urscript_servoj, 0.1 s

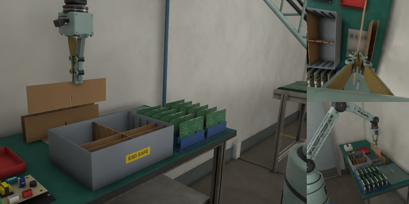R joints -15 38 84 0 57 -75, 869 222 991, 3 1 -100, 100 0 3, 2. Torso joints 24. Base. Camera -64 757 1160, 68 -70 -24, -71 -70 2
servoj([-0.2599, 0.6608, 1.4626, -0.0026, 0.9883, -1.3051])
rq_move(253)
set_torso([0.024])
set_base([0.000, 0.000, 0.0000])

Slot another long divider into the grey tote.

servoj([-0.2710, 0.5871, 1.5954, 0.0099, 0.9396, -1.3094])
rq_move(255)
